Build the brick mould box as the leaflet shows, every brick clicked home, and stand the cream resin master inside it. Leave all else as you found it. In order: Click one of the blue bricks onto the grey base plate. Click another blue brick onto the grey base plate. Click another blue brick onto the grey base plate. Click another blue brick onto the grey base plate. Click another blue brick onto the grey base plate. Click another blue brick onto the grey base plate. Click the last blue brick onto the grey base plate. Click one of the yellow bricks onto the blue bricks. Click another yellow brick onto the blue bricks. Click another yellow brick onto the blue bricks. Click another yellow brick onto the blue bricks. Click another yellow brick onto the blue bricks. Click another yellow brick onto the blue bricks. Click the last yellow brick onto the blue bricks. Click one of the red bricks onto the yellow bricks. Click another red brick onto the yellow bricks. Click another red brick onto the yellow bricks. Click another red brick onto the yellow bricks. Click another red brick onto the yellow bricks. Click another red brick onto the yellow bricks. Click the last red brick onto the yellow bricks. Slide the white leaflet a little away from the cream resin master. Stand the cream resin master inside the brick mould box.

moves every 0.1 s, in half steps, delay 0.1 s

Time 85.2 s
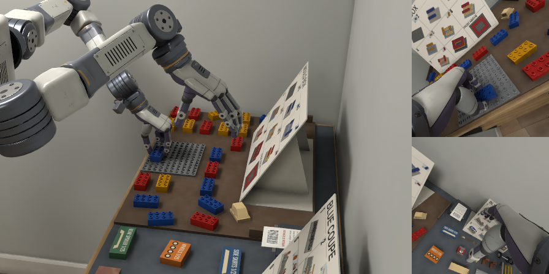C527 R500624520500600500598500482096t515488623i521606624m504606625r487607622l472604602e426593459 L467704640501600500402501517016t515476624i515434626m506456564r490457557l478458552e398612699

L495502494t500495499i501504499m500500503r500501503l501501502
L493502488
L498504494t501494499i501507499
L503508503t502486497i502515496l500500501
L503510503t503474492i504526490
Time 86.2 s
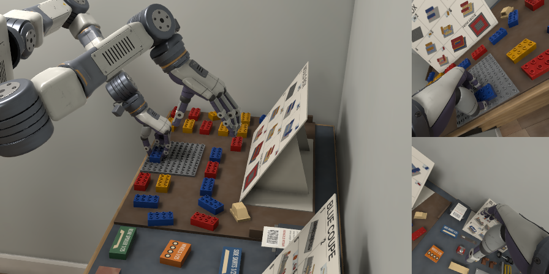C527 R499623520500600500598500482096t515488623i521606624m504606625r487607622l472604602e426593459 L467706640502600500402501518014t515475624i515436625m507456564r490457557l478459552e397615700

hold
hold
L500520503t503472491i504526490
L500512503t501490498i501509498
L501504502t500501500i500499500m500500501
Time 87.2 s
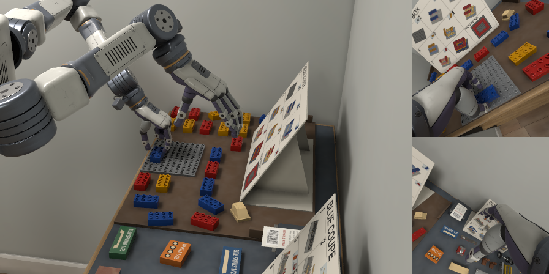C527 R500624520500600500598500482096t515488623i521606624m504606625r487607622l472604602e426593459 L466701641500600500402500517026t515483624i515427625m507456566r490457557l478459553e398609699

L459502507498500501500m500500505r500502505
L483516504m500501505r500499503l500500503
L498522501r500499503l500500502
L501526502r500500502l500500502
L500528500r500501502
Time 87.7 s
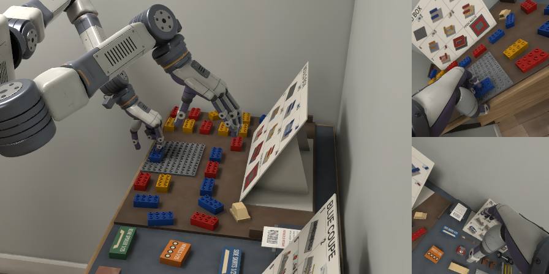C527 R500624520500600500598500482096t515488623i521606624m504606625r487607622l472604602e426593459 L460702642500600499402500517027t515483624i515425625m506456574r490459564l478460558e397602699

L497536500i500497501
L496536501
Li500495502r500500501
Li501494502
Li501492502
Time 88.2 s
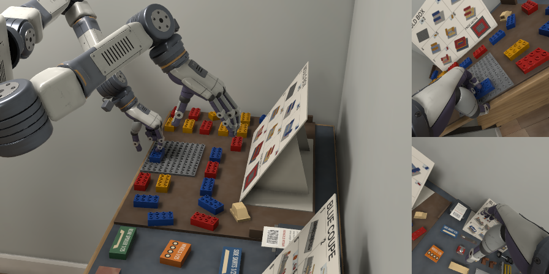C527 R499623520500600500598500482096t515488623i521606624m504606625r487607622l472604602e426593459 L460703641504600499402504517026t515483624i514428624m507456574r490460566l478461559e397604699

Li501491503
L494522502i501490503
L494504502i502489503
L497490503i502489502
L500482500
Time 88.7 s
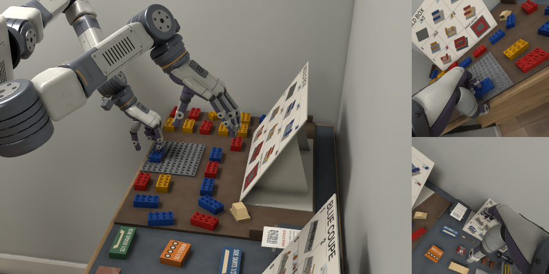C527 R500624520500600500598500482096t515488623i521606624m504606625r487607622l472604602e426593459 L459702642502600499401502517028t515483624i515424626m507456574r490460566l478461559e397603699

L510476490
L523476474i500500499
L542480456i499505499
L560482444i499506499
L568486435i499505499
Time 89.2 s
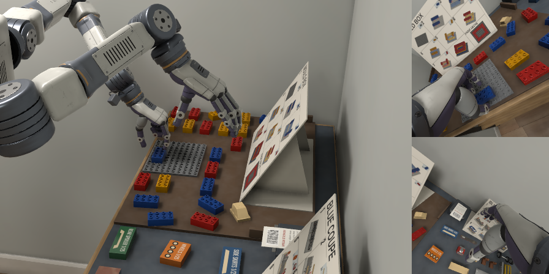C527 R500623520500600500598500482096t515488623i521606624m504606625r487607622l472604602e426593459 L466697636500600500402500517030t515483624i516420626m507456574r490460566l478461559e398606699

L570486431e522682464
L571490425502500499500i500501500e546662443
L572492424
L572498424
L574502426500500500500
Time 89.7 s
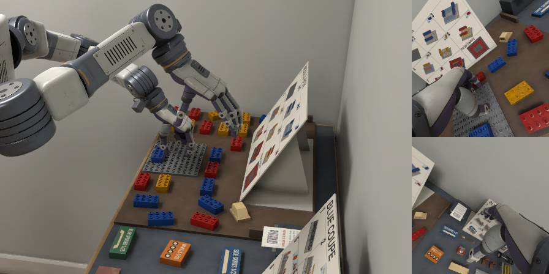C527 R500624520500600500598500482096t515488623i521606624m504606625r487607622l472604602e426593459 L484694618500600500401500517028t515483624i515423625m507456574r490460566l478461559e406646690

L569506429
L564508433
L556510442
L545510454
L530514471
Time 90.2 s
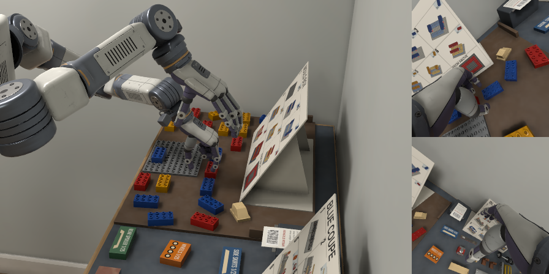C527 R500624520500600500598500482096t515488623i521606624m504606625r487607622l472604602e426593459 L501696602499600500401499517028t515483624i515423625m507456574r490460566l478461559e422661670

L513520487
L503520497
L498512501
hold
L500500500500498500500
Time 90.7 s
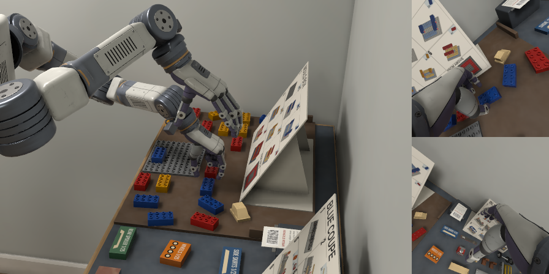C527 R500624520500600500598500482096t515488623i521606624m504606625r487607622l472604602e426593459 L503699599500600500401500517028t515483624i515423625m507456574r490460566l478461559e425664665

hold
hold
L500512500
L500526500500500497500
L500536500
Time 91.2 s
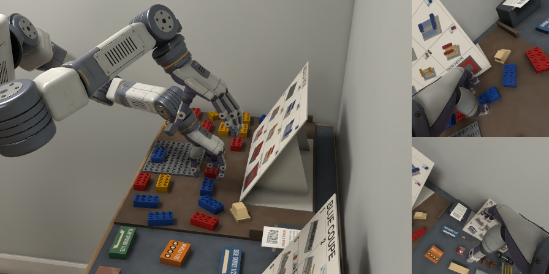C527 R500624520500600500598500482096t515488623i521606624m504606625r487607622l472604602e426593459 L503701599500600500401500516028t515483624i515423625m507456574r490460566l478461559e425664665

L500534500t500495500i500505500
L500524500t500490500
L500512500i500505500
Lt500496500i500505500
Lt500497500i500505500
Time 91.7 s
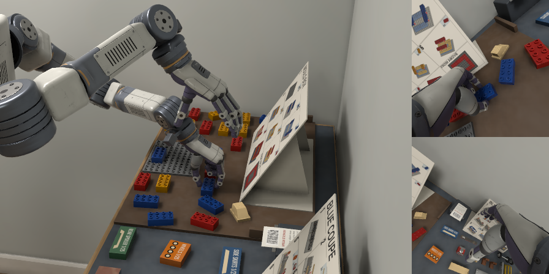C527 R500624520500600500598500482096t515488623i521606624m504606625r487607622l472604602e426593459 L504707599501600500401501516017t515475624i515428625m507456574r490460566l478461559e423667664

Lt501495499i501507499r500500499
Lt502481494i503519494m500500498r500500497l501500498
Lt503469488i504530488m500500497
Lt503471489m500500497r500500497l501500497
Lm500500497r500500497
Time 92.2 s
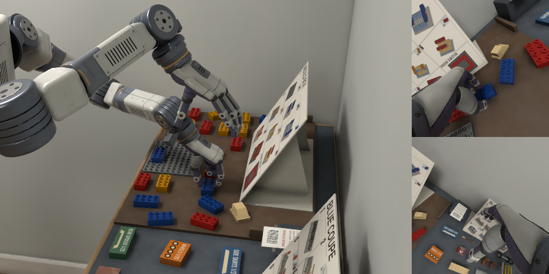C527 R500624520500600500598500482096t515488623i521606624m504606625r487607622l472604602e426593459 L504707599501600500401501516013t515472624i514432625m507456572r490460564l479461558e423667664

L500496500t502473490i505527490m500500497l501500498
L500468500t502475492i505525492m500500497r500500497l500500498
L498440504t502479493i504522493m500500497r500500497l500500498
L493440521t501482495i502519495m500500497l500500498e506470526
L485462542t502485496i501516495m500500497r500499497l500499498
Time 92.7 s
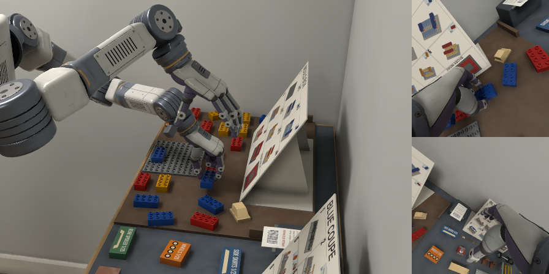C527 R500624520500600500598500482096t515488623i521606624m504606625r487607622l472604602e426593459 L503699600501600500401501516013t515472624i517432625m507456567r491460560l479460554e424665665

L478478569t501487497i501514496m500500497l500499498
L472484584t501488497i502512497m500500497l500499498
L470488591t501488497m500499498r499499499
L469494589t502485496i502513496r499499499l500499499
L470502591t502484496i502515496
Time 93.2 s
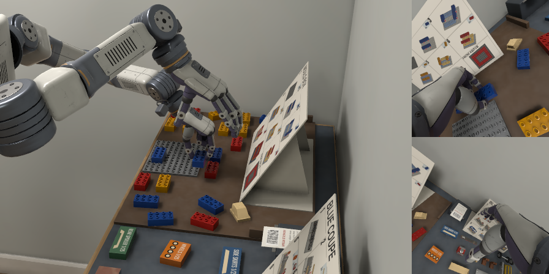C527 R500624520500600500598500482096t515488623i521606624m504606625r487607622l472604602e426593459 L497694618501600500401501516014t515474624i515432625m507456563r490459557l479459552e416655680

L470506588t502483495i502516495r500499499
L475508574t502480494i503519494r500499499
L481510553
L491516527t502479494
L498522510i502520494
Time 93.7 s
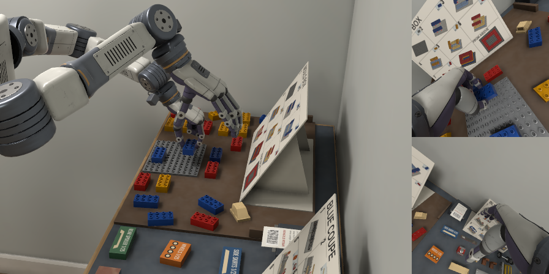C527 R500624520500600500598500482096t515488623i521606624m504606625r487607622l472604602e426593459 L490696636501600500401501516014t515473624i516432625m507455563r490457556l478458551e403639694

L501518502t502478493i502521493
hold
Lt502479494i503520494
Lt502480494i503519494
Lt502481495i503518495
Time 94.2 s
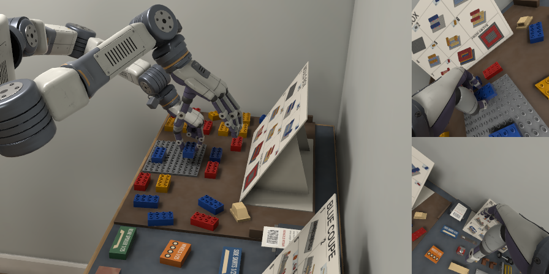C527 R500624520500600500598500482096t515488623i521606624m504606625r487607622l472604602e426593459 L490699637501600500401501516014t515473624i515432625m507455563r490457556l478458551e402639694

L503504497t502482495i503517495
L506512495t502483495
L508520494500502503500i502516496
L505524496t501484496
L502522499500500500500t501483495
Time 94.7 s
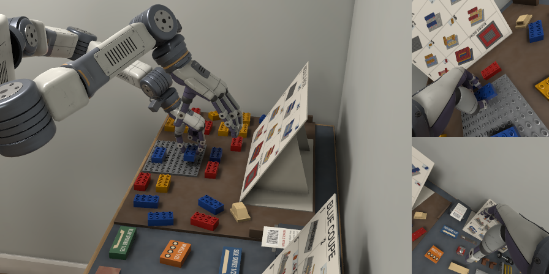C527 R500624520500600500598500482096t515488623i521606624m504606625r487607622l472604602e426593459 L491701636499600500401499517014t515473624i515432625m507455563r490457556l478458551e403641693

L500520500
L499514506t501485496i502515496
L503506513t501486496i502514496
L500504510t501487497
L495504497i502513497
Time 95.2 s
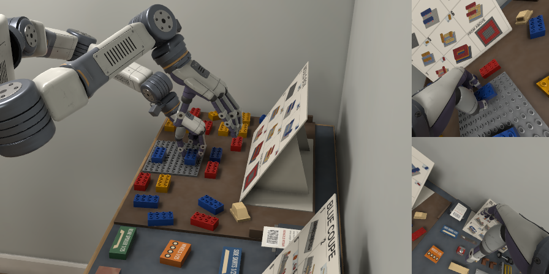C527 R500624520500600500598500482096t515488623i521606624m504606625r487607622l472604602e426593459 L491704637500600500401500517014t515473624i515432625m507455563r490457556l478458551e403643692

L494506489t501485496i503515496
L497508497t502484496i503516496
L501510502t503475491i504525491
L501514502t504466486i506533486
L500522500i506533486
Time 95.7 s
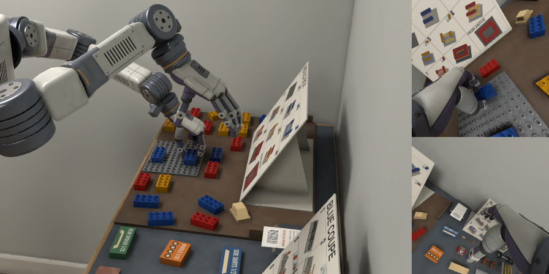C527 R500624520500600500598500482096t515488623i521606624m504606625r487607622l472604602e426593459 L491705637500600500401500517014t515473624i515433625m507455563r490457556l478458551e403643692

L500534500t504465485i506533486
L501538502
Li506534486
L500530500
hold
hold
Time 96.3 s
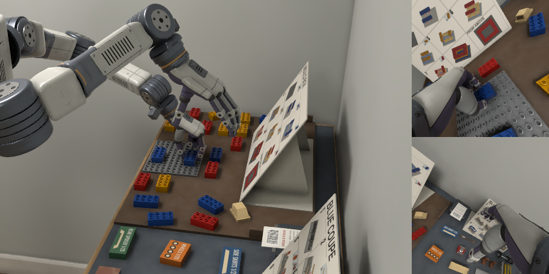C527 R499623520500600500598500482096t515488623i521606624m504606625r487607622l472604602e426593459 L491706637501600500401501516014t515473624i516434625m507455563r490457556l478458551e403645691

L500520500t503473491i504526491
L498512501t501490498i501509498
L500506500t500501500i500499500
L500496500t499503500i499497500
L500476500t500505500i500495500
L504456502t500503500i500497500m500501503r500501502l500501501
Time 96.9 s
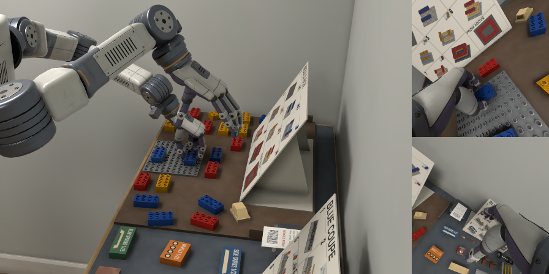C527 R500624520500600500598500482096t515488623i521606624m504606625r487607622l472604602e426593459 L491706637500600500401500516017t515476624i516431625m507455563r490457556l478458551e403644692

L537450514t500505500i500497500m500501505r500500503
L571460528500498500500t500503500m500501507r500501503l501502505
L594478535i499498500m500500506r500501507l500501504
L590496533500496500500m500500506l500501503
L557512521500498500500l500500502
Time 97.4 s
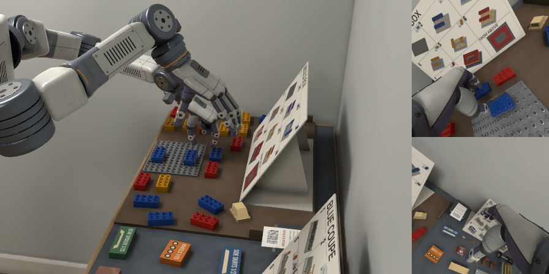C527 R500624520500600500598500482096t515488623i521606624m504606625r487607622l472604602e426593459 L503697641500600500401500516024t515481624i515427625m507456570r490459560l478460555e409645689

L522520508r500500502
L500514503r500500502l501500502
hold
Lm499500501l500500502
L502502499l500500502
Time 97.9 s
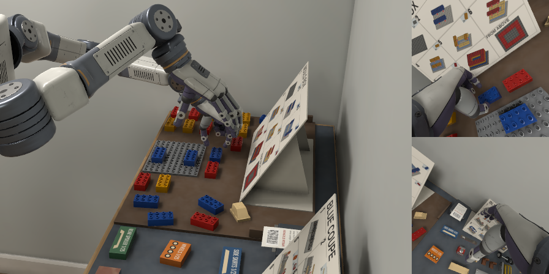C527 R500624520500600500598500482096t515488623i521606624m504606625r487607622l472604602e426593459 L510699644500600500401500515024t515481624i515426625m507456573r490459566l479461558e412648686

hold
L500508500
L500520500
L500532500
L500536500
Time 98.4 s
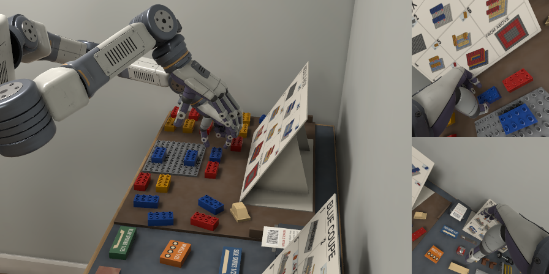C527 R500624520500600500598500482096t515488623i521606624m504606625r487607622l472604602e426593459 L510701644500600500401500515024t515481624i515426625m506456574r490459566l478461560e412649685

L500530500t500496500i500504500
L500518500
L500506500
Lt500497500i500504500
Lt500497500
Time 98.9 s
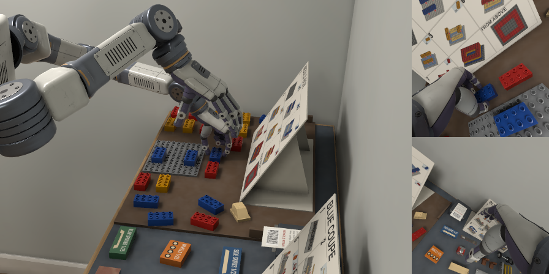C527 R500624520500600500598500482096t515488623i521606624m504606625r487607622l472604602e426593459 L510707644500600500401500515019t515477624i515429625m506457574r490459566l478461560e412651684

Li500504500
Lt500497500
Lt501489498i501511497m500500499r500500499l501500499
Lt502476493i503524492m500500497r500500497l501500497
Lt504467487i506533486
L500482500t503468488i505531488m500500497r500500497
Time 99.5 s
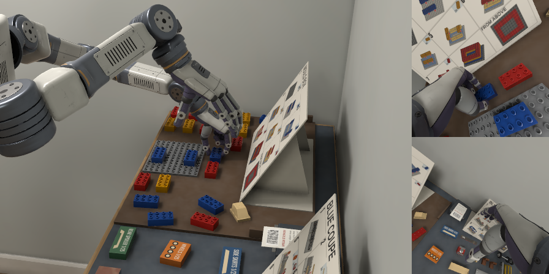C527 R500624520500600500598500482096t515488623i521606624m504606625r487607622l472604602e426593459 L510707644500600500401500515014t515474624i515433625m506457573r490459565l479461559e412651684

L500448500m500500497r500500497l500500498
L485432510t503471490i505528489m500500497l500500498
L453446528t504475491i501526490m500500497r500500497l501499498e465434549
L427474543500500500500t505478493i499522492m500500497r500500497l501499498
L421494548t506481495i499519494m500500497l500499498
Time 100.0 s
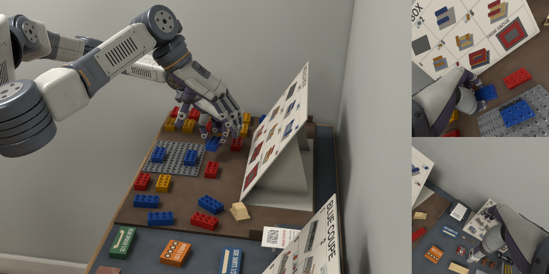C527 R500624520500600500598500482096t515488623i521606624m504606625r487607622l472604602e426593459 L506697647500600500401500515013t513473624i520434625m506456568r490459561l479460555e409644689

L438508537t505484496i500516495m501500497r500499497l500500498
L468518518t504486497i500514496m501500497l500500498
L493520503t502488497i500511497m500499498l500499498
Lt501489497m500499498r499499498
Lt500489497i501510497
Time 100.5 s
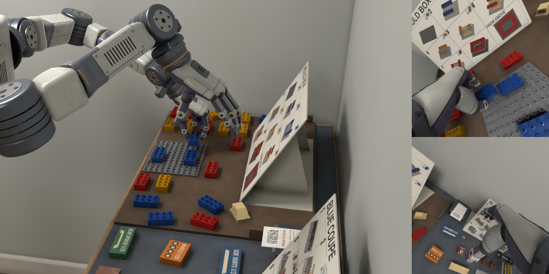C527 R500624520500600500598500482096t515488623i521606624m504606625r487607622l472604602e426593459 L494698653500600500401500515015t517475624i515433625m507456564r490459557l479459552e400629697

Lt500487497i501512497m500499499r499499499
Lt500484496i502515496
Lt501480494i503519494r500499500
L500504500501504502500
L498506501501506502500t501481495
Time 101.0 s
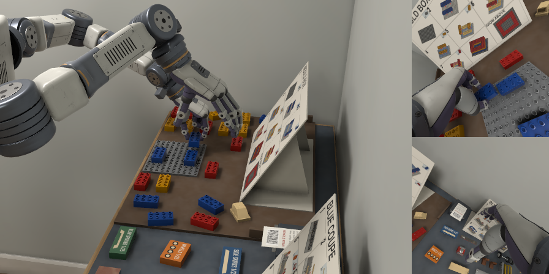C527 R500624520500600500598500482096t515488623i521606624m504606625r487607622l472604602e426593459 L494699654500600500401500515015t516474624i515433625m506455562r490458556l478458551e400629697

L497508503501508502500i503518495
L496508501503508500500
L497514497t500482495
L498520494500502500500t500484496i503517495
L499524493t500485496i502516495
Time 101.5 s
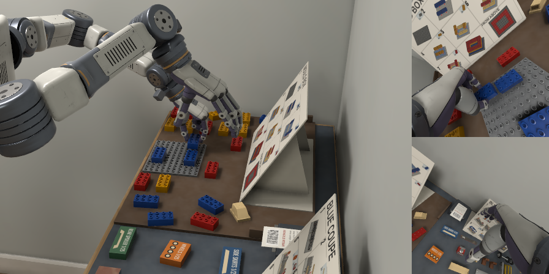C527 R500624520500600500598500482096t515488623i521606624m504606625r487607622l472604602e426593459 L493701654499600502402499520015t516474624i515433625m506455562r490457556l478458551e400630697

L501522494t500486497i502515496
L507514497
L512506496i502514496
L505506496i502513497
L496508498t501481495i502515496m500500501
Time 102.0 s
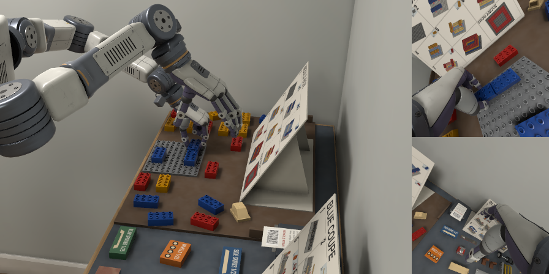C527 R500623520500600500598500482096t515488623i521606624m504606625r487607622l472604602e426593459 L494704652499600501402499521016t515475625i515434625m506455562r490457556l478458551e401634696

L496512501t503470489i505525490r500500501l500500501
L497518503t504464485i506533485
L498528501r500499500
L499538498t502464485i504534484r500500499l500500499
L498540501t503465485
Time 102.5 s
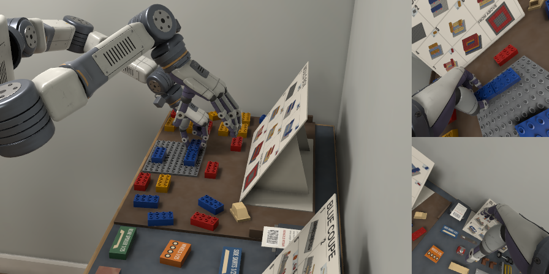C527 R499623520500600500598500482096t515488623i521606624m504606625r487607622l472604602e426593459 L494705653500600501402500520014t516474624i516434625m506455563r490457557l478458552e401634696

Lm500500499r500500499
hold
L497530503
hold
L497524503t502481495i503517495
L497516503t500501500i500501500
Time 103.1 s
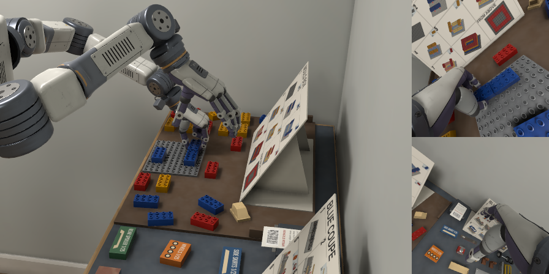C527 R499623520500600500598500482096t515488623i521606624m504606625r487607622l472604602e426593459 L494706652501600501402501521015t515475624i515435624m506455562r490457556l478458551e401636695

L497510503t500502500i500498500
L497504503t500504500i500496500
L497496503498498501500
L498488501497496500500
L502486499499496498500t500494500i500503500m500502512r500503510l501502509
